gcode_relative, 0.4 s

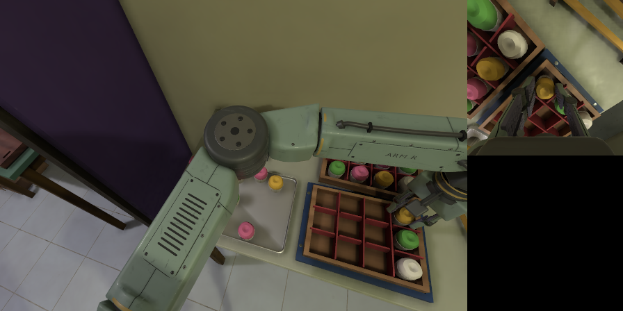R 648 -421 54, 0 0 -100, -71 -71 0, 37. Base. Camera 381 -157 584, 50 27 -82, 31 -94 -12

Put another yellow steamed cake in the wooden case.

G91 G1 X0.0 Y0.0 Z0.0 A0.0 B0.0 C0.0 S48.0
